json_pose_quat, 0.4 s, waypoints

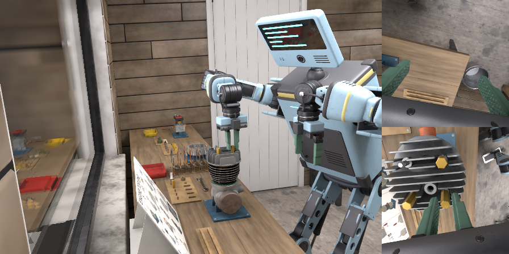R 462 -101 280, 0 1 -100, -98 20 0, 21. L 389 205 302, 0 -1 -100, 34 94 -1, 110. Base. Camera 1253 959 672, -49 -84 -23, -86 51 -6
{"right": {"position": [0.462, -0.101, 0.280], "rotation": [0.002, -0.633, 0.774, 0.002], "gripper": 0.021}, "left": {"position": [0.389, 0.205, 0.302], "rotation": [0.000, -0.171, -0.985, 0.006], "gripper": 0.110}, "base": [0.000, 0.000, 0.000]}

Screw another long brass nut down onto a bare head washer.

{"right": {"position": [0.463, -0.101, 0.280], "rotation": [0.000, -0.914, 0.406, 0.003]}}
